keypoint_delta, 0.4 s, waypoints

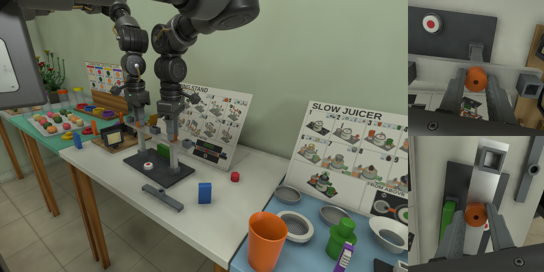R -96 282 639, 0 100 0, -25 0 -97, 28. L -241 283 760, 0 100 0, -69 0 72, 26. Base. Camera 448, 1 41 91, 100 -2 0

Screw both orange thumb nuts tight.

R499500500526500466476500534 L499499501507500492493500506 B500500500
